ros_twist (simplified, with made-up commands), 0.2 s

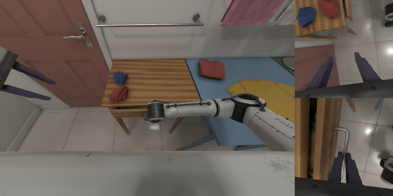R 366 -27 746, 25 1 -97, -97 -3 -25, 10. L 391 403 1012, 26 -17 -95, -97 -3 -26, 60. Base. Head 0 56. Camera 140 0 1325, 56 0 -83, 0 -100 0

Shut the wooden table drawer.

right_twist: {linear: {x: 0.060, y: -0.003, z: 0.004}, angular: {x: 0.01, y: -0.15, z: -0.03}}
right_gripper: {position: 0.000}
left_twist: {linear: {x: 0.000, y: 0.000, z: 0.000}, angular: {x: 0.00, y: 0.00, z: 0.00}}
left_gripper: {position: 0.060}
cmd_vel: {linear: {x: 0.000, y: 0.000}, angular: {z: 0.00}}
head: {pan: 0.00, tilt: 0.00}
